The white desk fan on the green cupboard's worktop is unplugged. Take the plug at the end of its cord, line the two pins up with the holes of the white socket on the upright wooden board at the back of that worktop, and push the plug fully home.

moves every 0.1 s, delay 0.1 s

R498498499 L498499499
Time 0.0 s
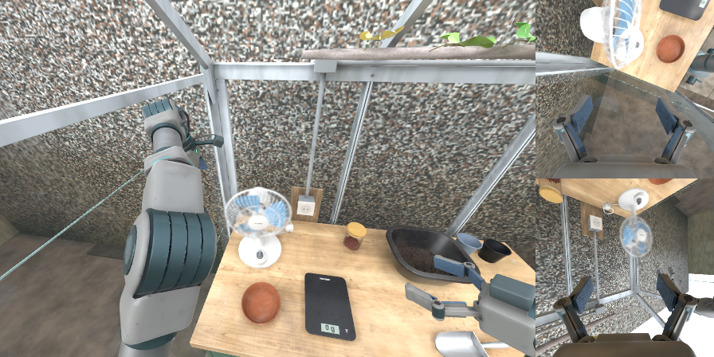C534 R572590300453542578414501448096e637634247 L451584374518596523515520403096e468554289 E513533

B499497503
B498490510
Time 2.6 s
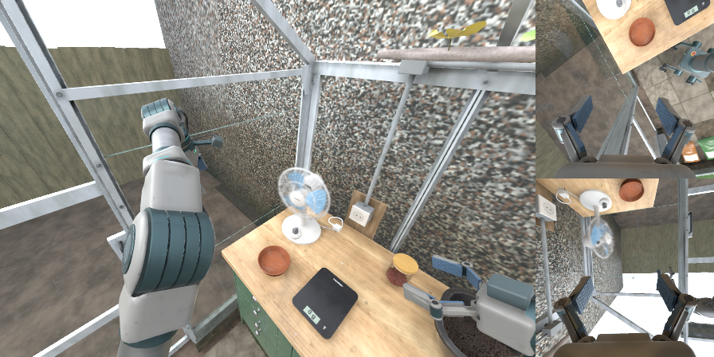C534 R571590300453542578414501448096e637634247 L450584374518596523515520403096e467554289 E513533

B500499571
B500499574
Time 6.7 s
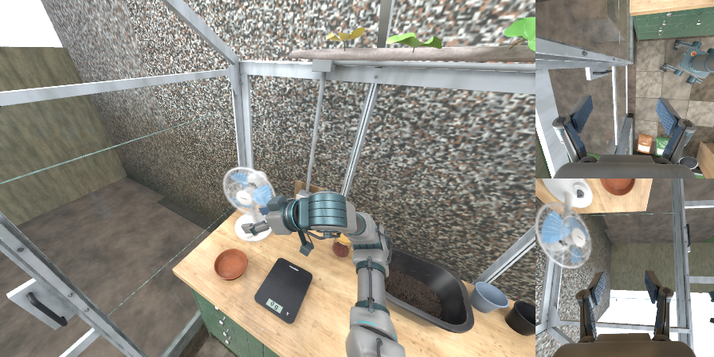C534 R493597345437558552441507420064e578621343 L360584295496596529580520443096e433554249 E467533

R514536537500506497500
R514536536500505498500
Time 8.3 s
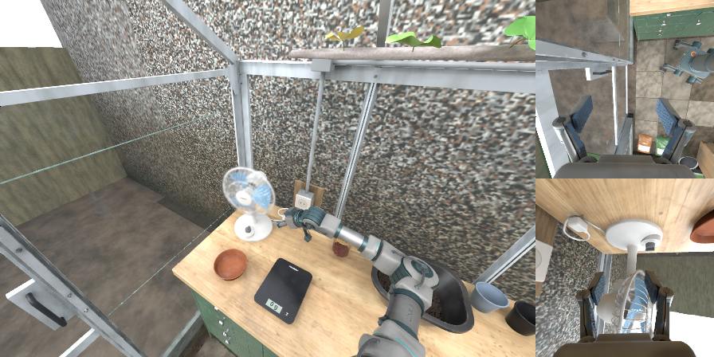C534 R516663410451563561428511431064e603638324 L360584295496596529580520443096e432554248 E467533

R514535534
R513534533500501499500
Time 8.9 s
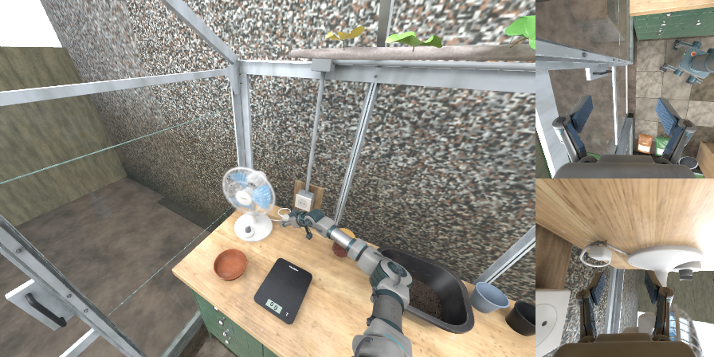C534 R525685431454563562427512433064e593649329 L360584295496596529580520443096e432554248 E467533

R502504506
R501502503
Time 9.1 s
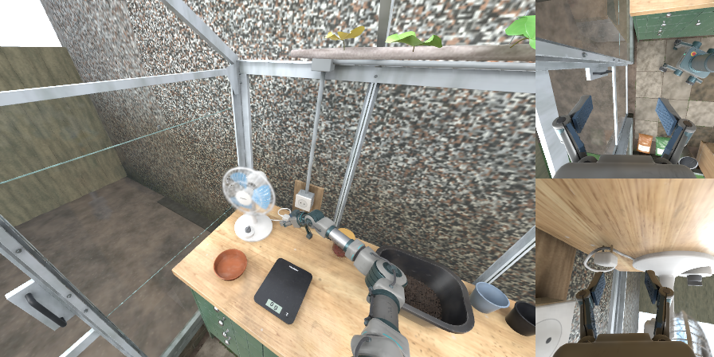C534 R526688434454563562426512433064e591651330 L360584295496596529580520443096e432554248 E467533

R501502503
R501502503
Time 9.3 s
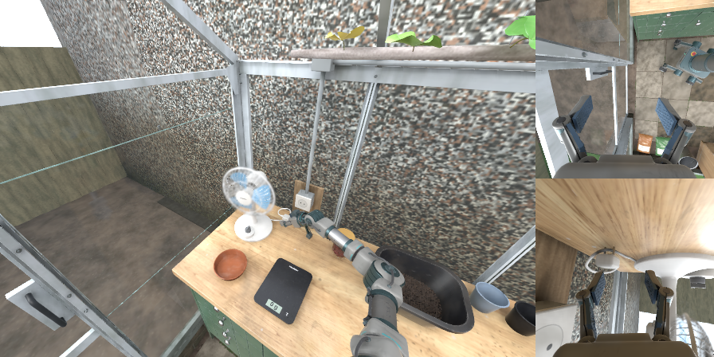C534 R526689435454563562426512434064e590652331 L360584295496596529580520443096e432554248 E467533

R501500501
hold
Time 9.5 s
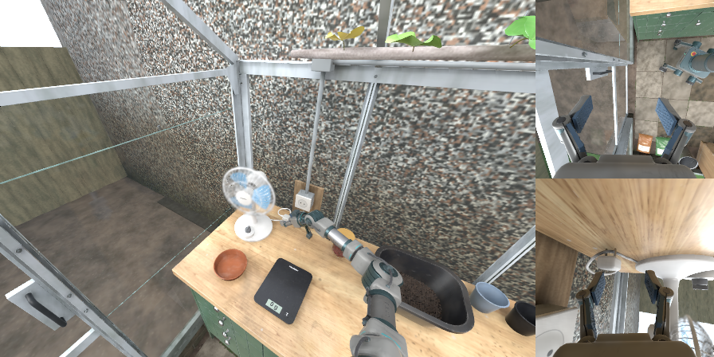C534 R527690436454563562426512434064e589652331 L360584295496596529580520443096e432554248 E467533

hold
R500498498
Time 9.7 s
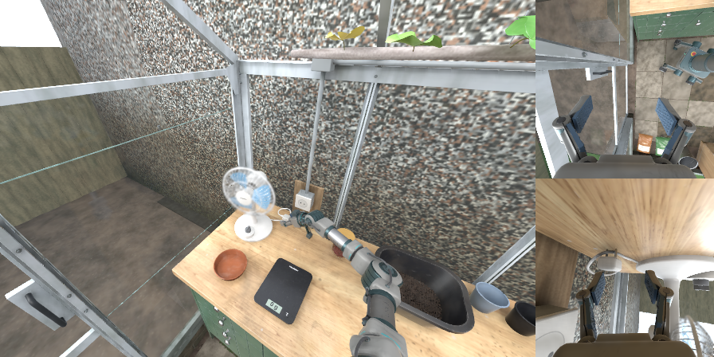C534 R527690437454563563426512434064e589652331 L360584295496596529580520443096e432554248 E467533

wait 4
R499496497
hold
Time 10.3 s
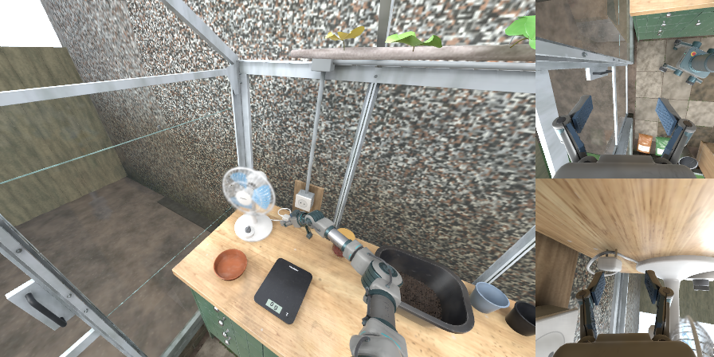C534 R527690437454563563426512434064e589652331 L360584295496596529580520443096e432554248 E467533

R500496497
hold
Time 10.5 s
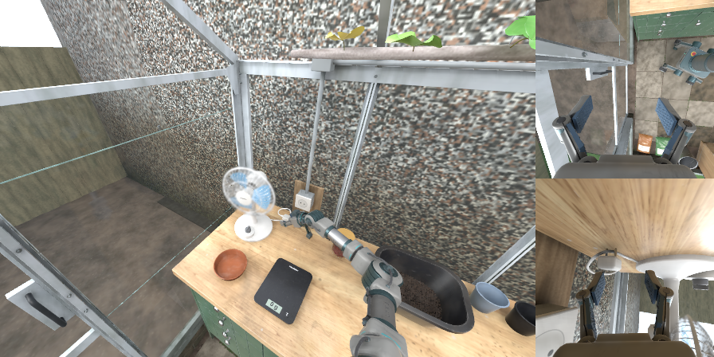C534 R527690436454563563426512434064e589652331 L360584295496596529580520443096e432554248 E467533

hold
R500499500
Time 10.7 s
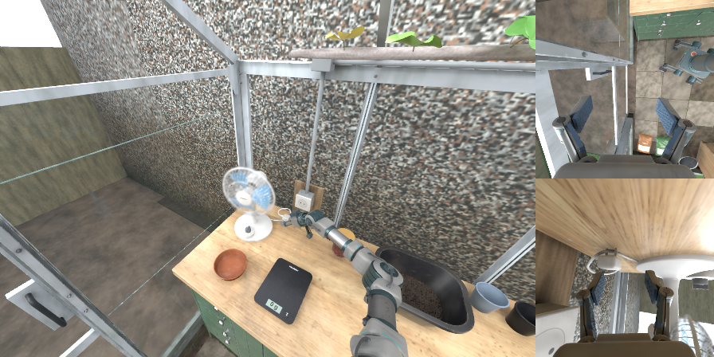C534 R527690436454563563426512434064e590652331 L360584295496596529580520443096e432554248 E467533

R505500507
R510501515500500499500
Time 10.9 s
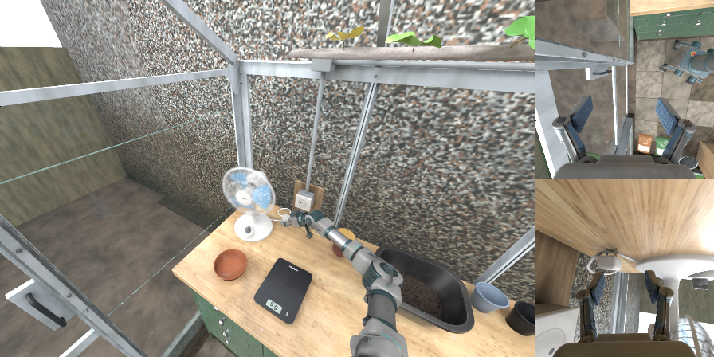C534 R527690437454563563426512434064e589652331 L360584295496596529580520443096e432554248 E467533

R507505517
R500508514
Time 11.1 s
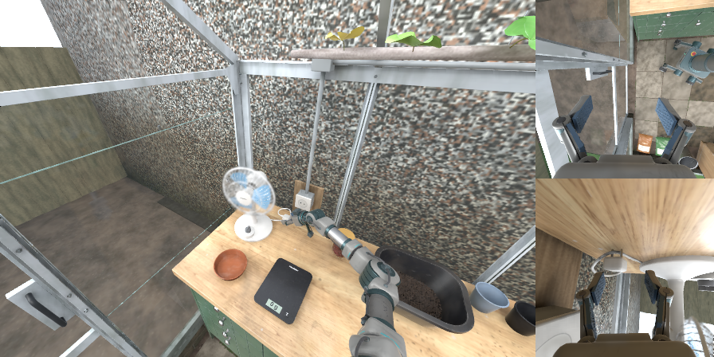C534 R529691440454563562426512434064e587653332 L360584295496596529580520443096e432554248 E467533

R496508510500500500500
R495506507
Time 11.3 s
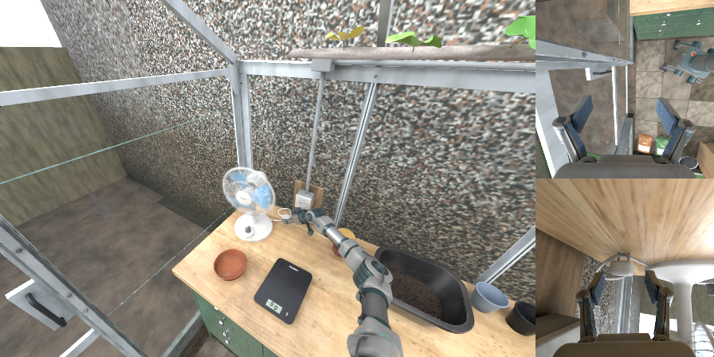C534 R530693444454564562426512433064e583654334 L360584295496596529580520443096e432554248 E467533

R497502503
R499500499
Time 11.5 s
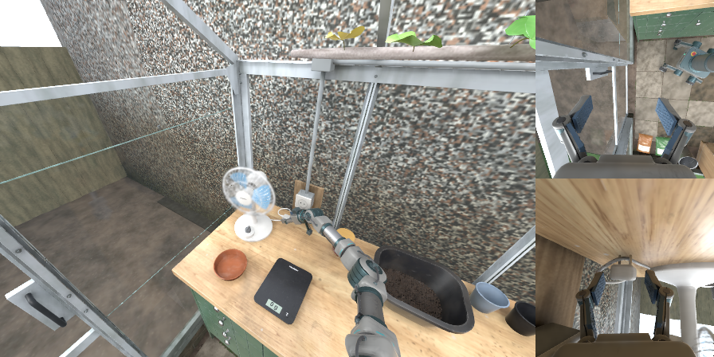C534 R529695446454564562427512433064e580655335 L360584295496596529580520443096e432554248 E467533

hold
hold
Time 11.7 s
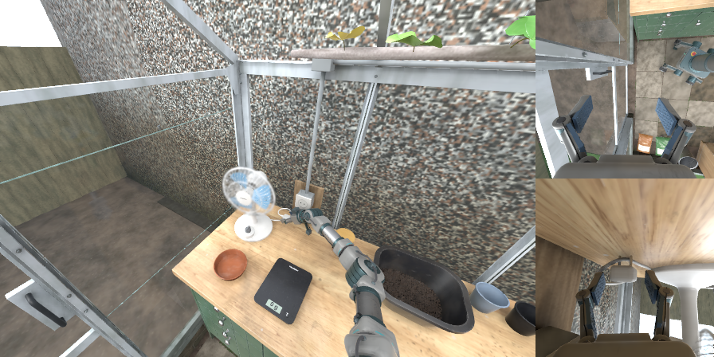C534 R528695446454564562426512433064e579655336 L360584295496596529580520443096e432554248 E467533

R500497498500500500460
R500497498500500500460
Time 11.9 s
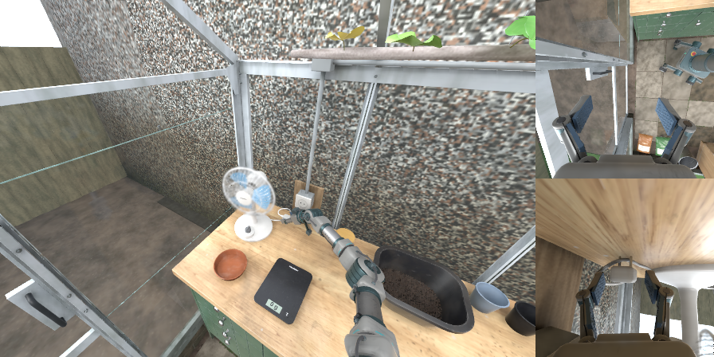C534 R529695446454564562426512433064e579655336 L360584295496596529580520443096e432554248 E467533

R500497498500500500460
R499498498500500500460
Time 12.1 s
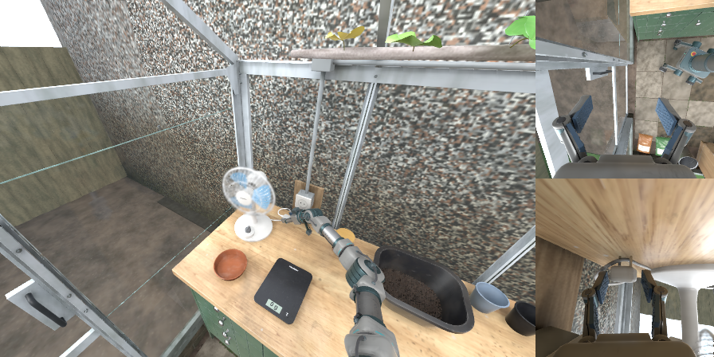C534 R529695446454564562426512433045e579655336 L360584295496596529580520443096e432554248 E467533

R499498498500500500490
R500498498500500500490
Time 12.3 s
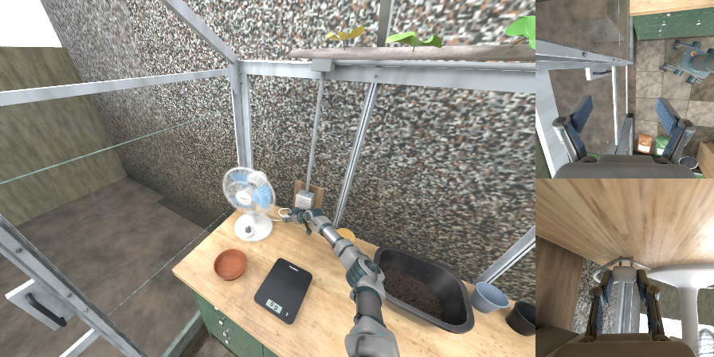C534 R529695446454564562426512433038e579655336 L360584295496596529580520443096e432554248 E467533

R500498498500500500490
hold
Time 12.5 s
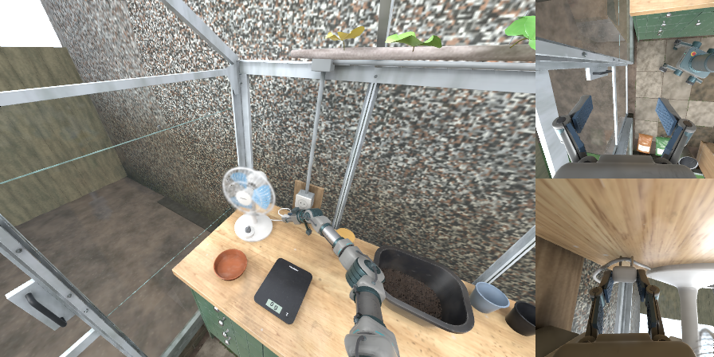C534 R528695446454564562426512433038e579655336 L360584295496596529580520443096e432554248 E467533

hold
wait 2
R498490493501499498500
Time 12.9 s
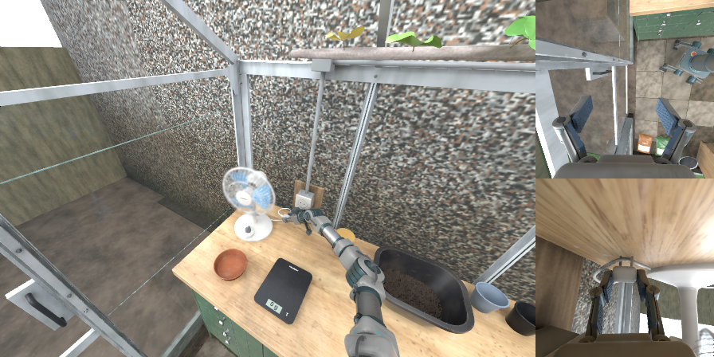C534 R529695446454564562426511433038e579655336 L360584295496596529580520443096e432554248 E467533

R497482487501497496500
R499481485502493493500
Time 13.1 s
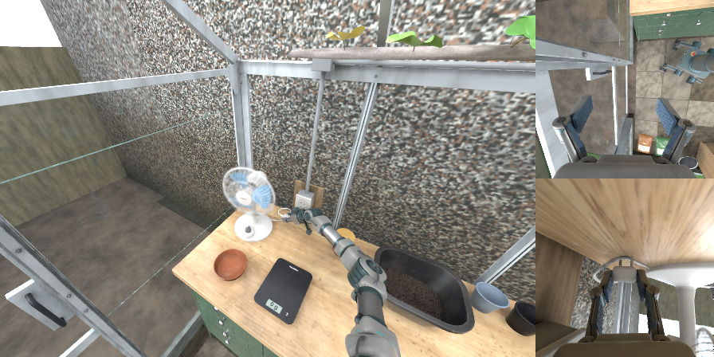C534 R528693444455564562427514433037e580655335 L360584295496596529580520443096e432554248 E467533

R502484485502490489500
R503488486502488487500
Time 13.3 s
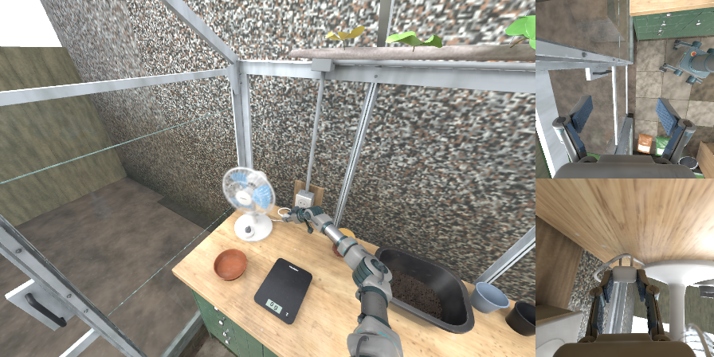C534 R528690441455566560433519429037e583653334 L360584295496596529580520443096e432554248 E467533

R503490487502488486500
R504492488502488486500
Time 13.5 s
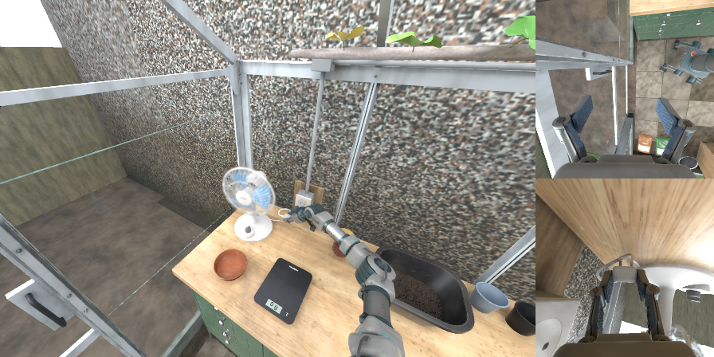C534 R529688439457570557442527423037e585651334 L360584295496596529580520443096e432554248 E467533

R505492488503488487500
R506492487503488487500
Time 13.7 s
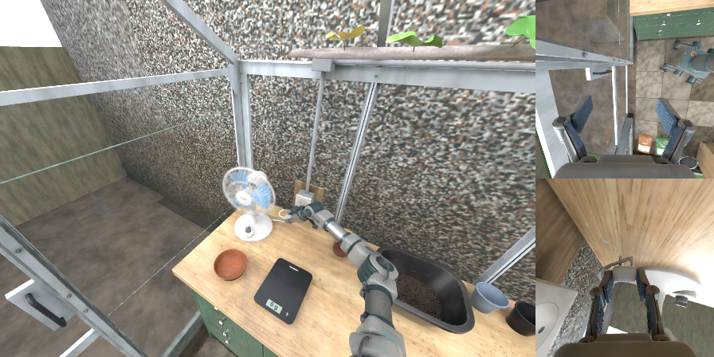C534 R530687436459573554452534419037e587649334 L360584295496596529580520443096e432554248 E467533

R507492487502488486500
R506492488502488486500
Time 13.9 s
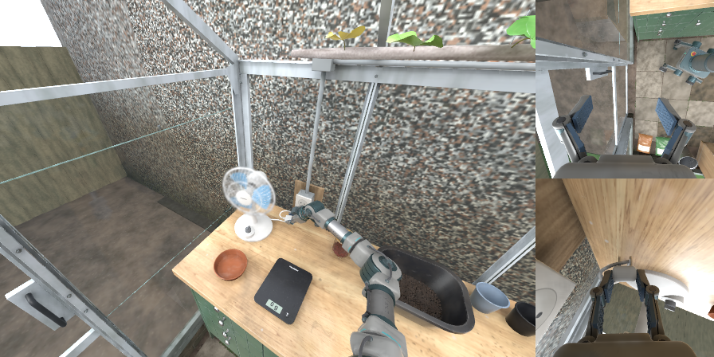C534 R531686434462576553463540416035e588647333 L360584295496596529580520443096e432554248 E467533

R506493488502488485490
R508493488502488485490
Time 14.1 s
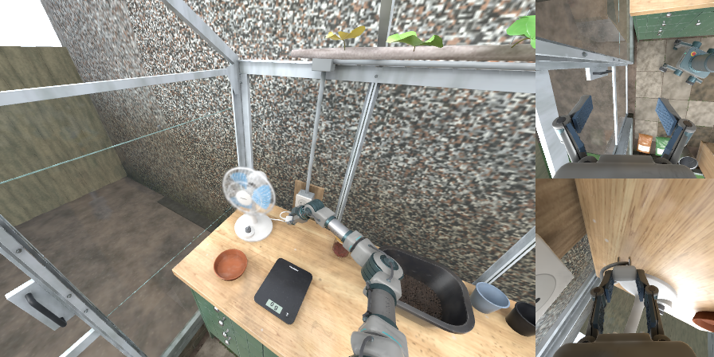C534 R532685431466580550479545413035e589645333 L360584295496596529580520443096e433554247 E467533

R508492488503488486490
R508492488503489486500
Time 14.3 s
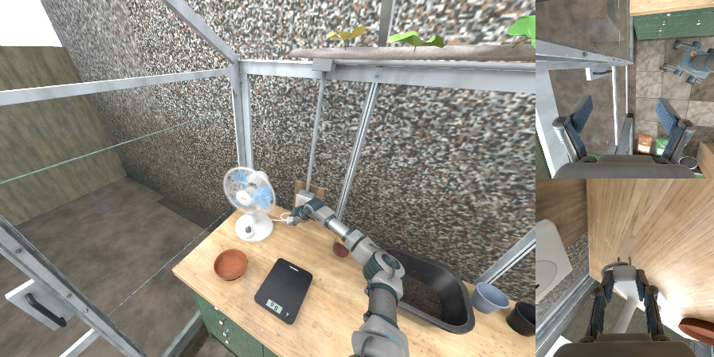C534 R533684430469582549489548413035e590644333 L360584295496596529580520443096e433554247 E467533

R508492489502489485500
R507491491502488485500
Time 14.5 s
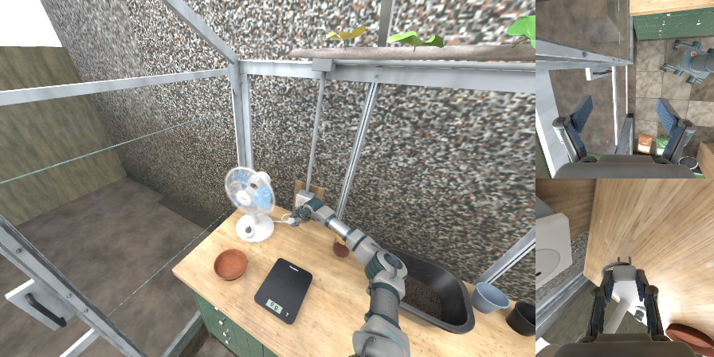C534 R534683428473584548502550414035e591643333 L360584295496596529580520443096e433554247 E467533

R506493491502488485500
R506492492503489486500
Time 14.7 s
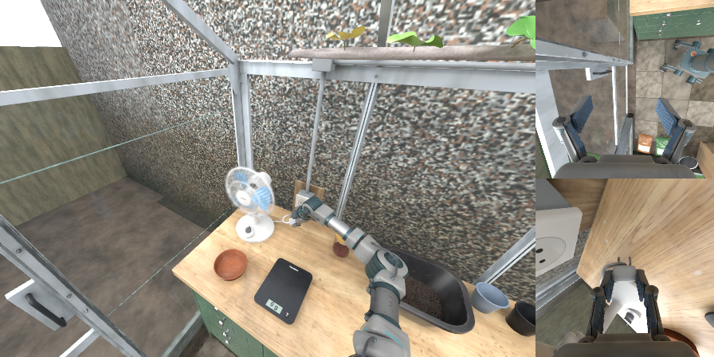C534 R535682426478585547516551415035e591642333 L360584295496596529580520443096e433554247 E467533

R507491493503489486500
R507491494503489485500
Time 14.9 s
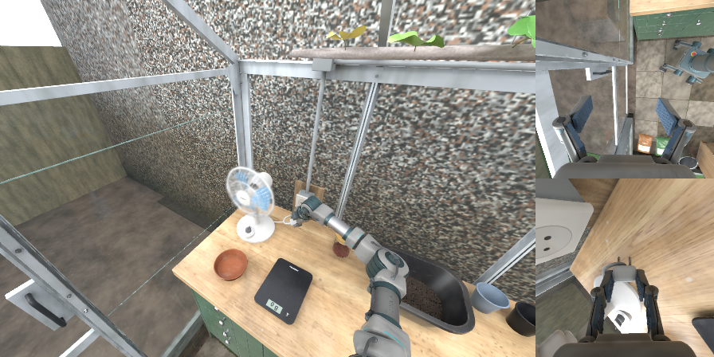C534 R536681425483586547528550418035e591641333 L360584295496596529580520443096e433554247 E467533

R505492495502488485500
R505492497502489486500
